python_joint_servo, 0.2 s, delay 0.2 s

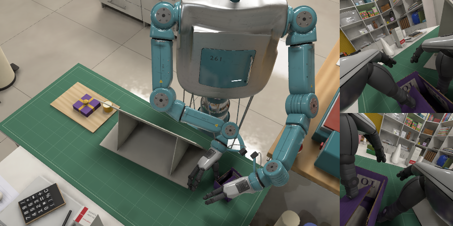R joints 45 4 -84 78 -19 -103 135, 504 -60 785, 52 -4 -85, 50 -80 34, 96, tips 17 -13 122, 21 106 124, 4 106 125. L joints 50 10 -46 53 90 -50 -46, 555 -14 818, -13 -45 -88, -57 76 -31, 96, tips 18 11 123, 21 -106 124, 4 -106 125. Torso joints 316. Base. Camera 1065 -150 1916, -62 -5 -78, -7 100 -1
right.servo_j([0.783, 0.078, -1.467, 1.356, -0.327, -1.794, 2.361])
right.gripper.move(0.096)
right.move_thumb(0.017, -0.013, 0.122)
right.move_index(0.021, 0.106, 0.124)
right.move_middle(0.004, 0.106, 0.125)
left.servo_j([0.875, 0.176, -0.799, 0.928, 1.568, -0.864, -0.801])
left.gripper.move(0.096)
left.move_thumb(0.018, 0.011, 0.123)
left.move_index(0.021, -0.106, 0.124)
left.move_middle(0.004, -0.106, 0.125)
torso.move(0.316)
base.move(0.000, 0.000, 0.000)

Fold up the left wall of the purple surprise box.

right.servo_j([0.783, 0.074, -1.470, 1.344, -0.331, -1.792, 2.364])
right.move_thumb(0.018, -0.013, 0.122)
left.servo_j([0.955, 0.025, -0.734, 0.511, 1.658, -0.926, -1.004])
left.move_thumb(0.015, 0.012, 0.123)
